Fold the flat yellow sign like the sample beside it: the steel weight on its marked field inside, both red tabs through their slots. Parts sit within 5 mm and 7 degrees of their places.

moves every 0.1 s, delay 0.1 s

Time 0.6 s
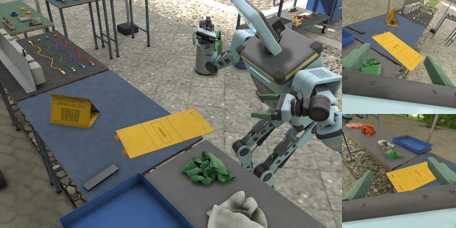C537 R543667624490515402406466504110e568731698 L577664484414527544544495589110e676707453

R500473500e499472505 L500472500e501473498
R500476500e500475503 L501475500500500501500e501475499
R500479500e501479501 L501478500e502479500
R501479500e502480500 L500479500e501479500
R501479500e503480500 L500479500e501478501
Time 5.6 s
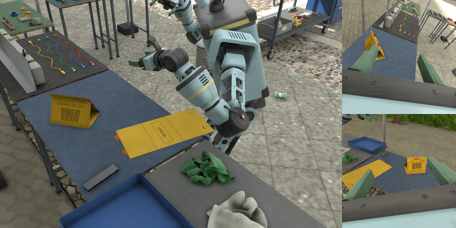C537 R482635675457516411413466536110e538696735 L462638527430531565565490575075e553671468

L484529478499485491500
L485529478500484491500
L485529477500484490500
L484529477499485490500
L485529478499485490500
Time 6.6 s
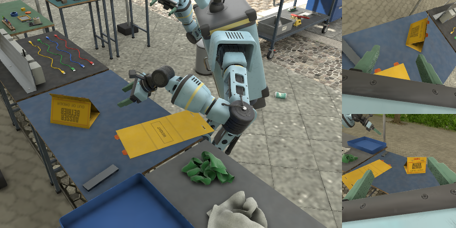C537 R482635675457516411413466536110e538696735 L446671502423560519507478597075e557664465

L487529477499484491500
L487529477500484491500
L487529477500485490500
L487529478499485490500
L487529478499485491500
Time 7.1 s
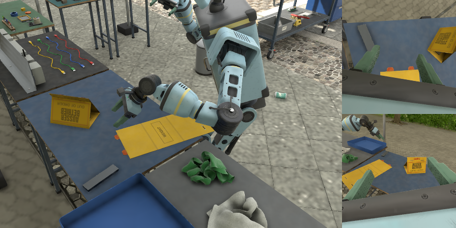C537 R482635675457516411413466536110e538696735 L439687490433574498475481595075e547666467

L488528478499485491500
L489528478499484490500
L489529478500484490500
L488529478500485491500
L488528478499485491500
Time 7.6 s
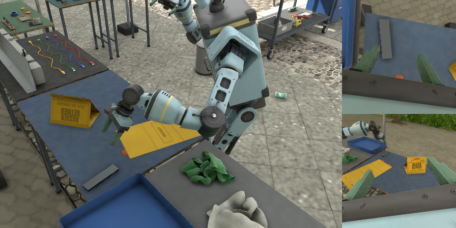C537 R482635675457516411413466536110e538696735 L433702479449584481448488585075e534676474

L488529478499485491500
L488531479500487492500
L487533479500490494500
L486535479499494497500
L486536480499497498500
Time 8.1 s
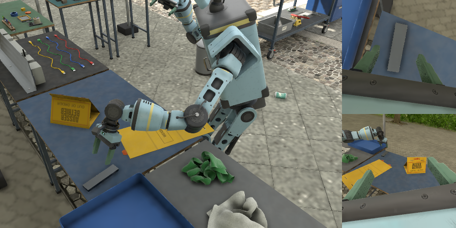C537 R482635675457516411413466536110e538696735 L426719467469590470428498569075e519680484

L489529484
L492519489500500501500
L497509495
hold
L500500499
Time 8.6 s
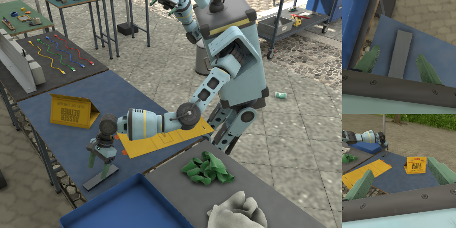C537 R482635675457516411413466536110e538696735 L422732460472591469426500567075e513681489

hold
hold
L501509505
L502520509
L503528512
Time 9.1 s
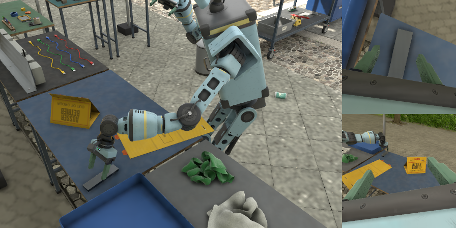C537 R482635675457516411413466536110e538696735 L422735461472591469426500567075e514682489

L502529511500501500500
L501524507
L501515502
L501507501
L500505500500500500460
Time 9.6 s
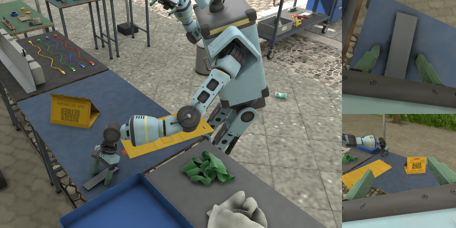C537 R482635675457516411413466536110e538696735 L423746465471590469427500568075e514686492

L500505500501500500460
L499504502501500500460
L497504504501500501460
L497504503501500501460
hold
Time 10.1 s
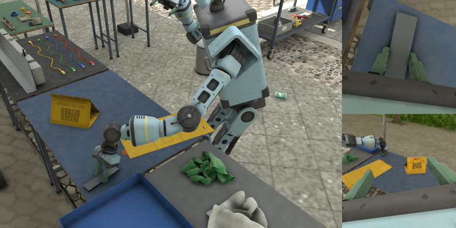C537 R482635675457516411413466536110e538696735 L423746464472590468426501567039e514686492

L498503503
L498499503
L499493504502502500500
L502484507501504500500
L506477509500506501500
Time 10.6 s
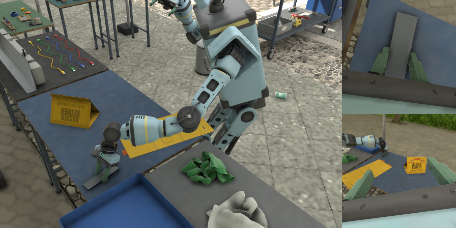C537 R482635675457516411413466536110e538696735 L423746465472591469427501568040e515686492

L512477515500511501500
L516480520500515500500
L517484524500516500500
L518487525500517500500
L518489525499518500500
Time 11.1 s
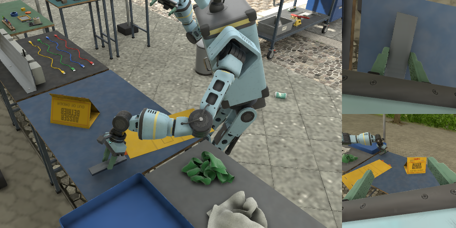C537 R482635675457516411413466536110e537696735 L430735475464591477446500584040e526685483

L518490525499518500500
L519493525500517500500
L519496525500517500500
L519497525500518500500
L519497525500518500500
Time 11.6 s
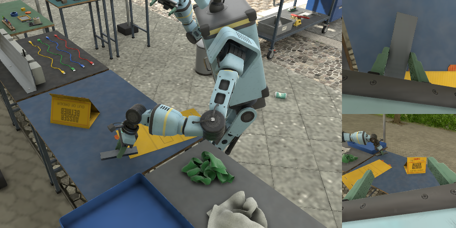C537 R482635675457516411413466536110e538696735 L439732488459591489473500596040e537681476

L519497525500517500500
L519498525500517500500
L519498525500517500500
L519498525500517500500
L519498525500517500500
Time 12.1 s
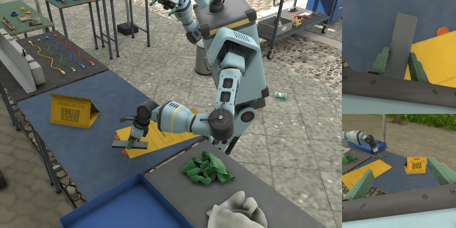C537 R482635675457516411413466536110e538696735 L451732503458591504510500600040e544677471

L520498524500517500500
L520498524500517500500
L520497525500517500500
L520498525500517500500
L520498524500517500500
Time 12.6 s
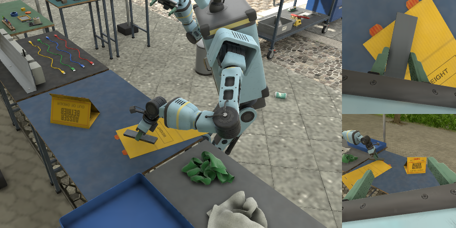C537 R482635675457516411413466536110e538696735 L461731517462591518542500591040e549673469

L520498524500518500500
L520498524500518500500
L521498524500517500500
L520497524500517500500
L520498524500517500500
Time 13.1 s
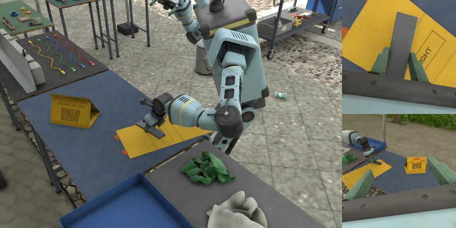C537 R482635675457516411413466536110e538696735 L471731528469591528567500574040e550671468

L520498524500517500500
L520498523500516500500
L518497520500514500500
L514498515500511500500
L509498510500507500500
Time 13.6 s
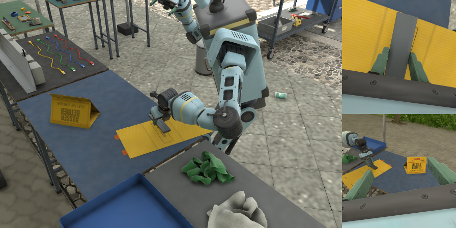C537 R482635675457516411413466536110e538696735 L483730542480591537588500548040e550672469

L504498505501503500500
L501498502501501500500
hold
hold
L500506499
L500514498
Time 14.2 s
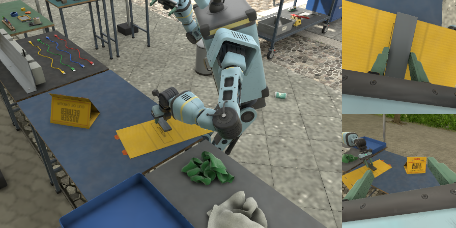C537 R482635675457516411413466536110e538696735 L484730544482591538590500544040e549673469

L501523497500501500500
L501527496
L501522497
L501514499
L501508500
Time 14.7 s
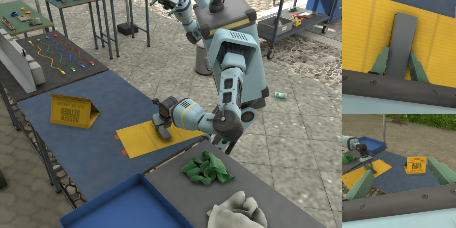C537 R482635675457516411413466536110e538696735 L485742543482591538590500543040e551678471

L500506500500500500522
hold
L501502500
hold
L502501500
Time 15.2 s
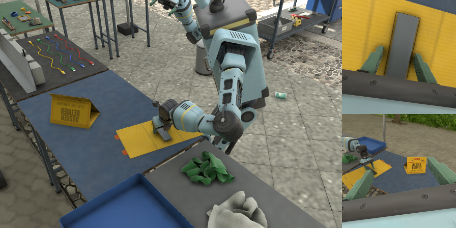C537 R482635675457516411413466536110e538696735 L484745543482590538590500543061e551679471

L502497500
L502490500
L500477500
L500468500
L500461500
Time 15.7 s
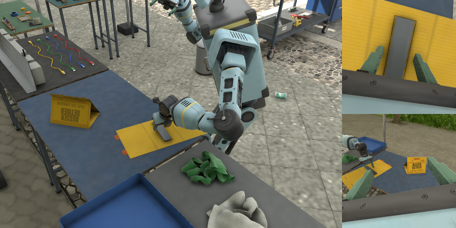C537 R482635675457516411413466536110e538696735 L485738543482591538590500543062e551676470

L501459500
L501466500
L500477500
L500489501
hold
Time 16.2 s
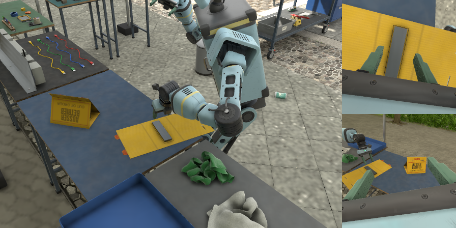C537 R482635675457516411413466536110e538696735 L485721543482591538590500543062e550668467

L500500500
hold
B500501501
B497504507
B492510519
B487518533
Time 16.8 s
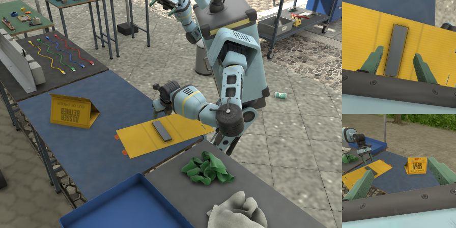C537 R481635673458515410413466535110e537696734 L486721541481591538590500545062e551668466

B483524545
B480529552
B478531556
B478530556
B479527552
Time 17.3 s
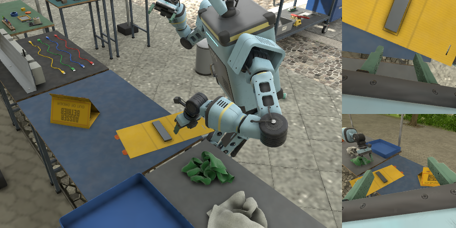C537 R483635641476516404408466518110e527696714 L512721513475591534580500560062e586668453

B482524544
B487518534
B493511521
B497504508
hold
